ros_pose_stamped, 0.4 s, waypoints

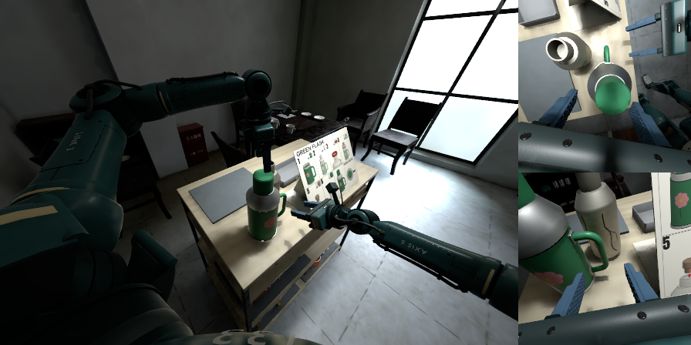R 540 157 990, 27 83 -49, 95 -31 0, 59. L 486 283 1174, 7 -7 -100, -67 -74 0, 80. Base. Head 33 35. Camera 103 48 1446, 69 45 -58, 55 -84 0
right_pose: {position: {x: 0.5404, y: 0.1566, z: 0.9901}, orientation: {x: -0.699, y: -0.508, z: -0.406, w: 0.297}}
right_gripper: {position: 0.0589}
left_pose: {position: {x: 0.4862, y: 0.2829, z: 1.1745}, orientation: {x: 0.931, y: -0.361, z: 0.045, w: 0.020}}
left_gripper: {position: 0.0800}
base: {forward: 0.0000, left: 0.0000, turn_left: 0.000}
head: {pan: 0.577, tilt: 0.613}

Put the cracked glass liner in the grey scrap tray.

right_pose: {position: {x: 0.5181, y: 0.1034, z: 1.0083}, orientation: {x: -0.698, y: -0.510, z: -0.405, w: 0.298}}
right_gripper: {position: 0.1099}
left_pose: {position: {x: 0.5246, y: 0.3259, z: 1.1792}, orientation: {x: 0.905, y: -0.381, z: 0.168, w: 0.081}}
base: {forward: -0.0001, left: 0.0002, turn_left: 0.000}
